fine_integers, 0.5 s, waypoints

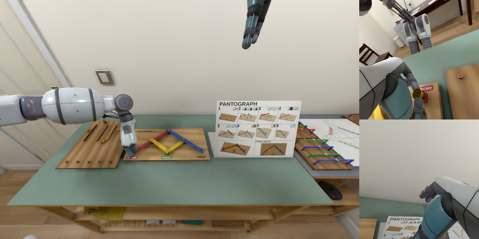R 689 -14 528, 0 0 -100, 99 -11 0, 119, tips 21 -14 152, 30 130 154, 6 130 155. L 486 395 37, 2 0 -100, 72 70 2, 9, tips 24 -37 132, 26 -78 134, 9 -54 80. Base. Camera 211 30 569, 72 27 -63, 35 -94 0
68906,-1407,52803,23396,20934,-51,11900,2131,-1362,15190,2994,12960,15360,576,13028,15451,48559,39543,3696,12149,28748,178,873,2419,-3667,13214,2639,-7751,13416,902,-5407,7959,0,0,0

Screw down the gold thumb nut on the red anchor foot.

68917,-1380,52790,23370,20964,-24,11900,2124,-1353,15192,2996,12954,15362,572,13022,15453,48075,39550,3408,24823,19216,394,0,2431,-4237,13045,2718,-7158,13270,902,-5608,7891,12,-8,3
